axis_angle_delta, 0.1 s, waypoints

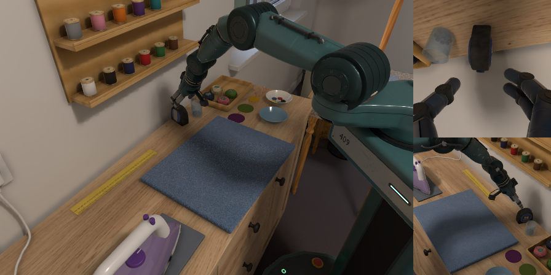R 411 -540 117, 18 -51 -84, 88 47 -10, 48, tips 0 -32 122, 10 31 123, -10 31 123. Camera 551 357 649, -19 -77 -61, -97 24 0

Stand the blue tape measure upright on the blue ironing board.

position: 0.1 0.0 0.0; rotation: 0.20 0.78 0.59 0.1; gripper: 4.9; thumb: 0.0 0.0 0.0; index: 0.0 0.0 0.0; middle: 0.0 0.0 0.0
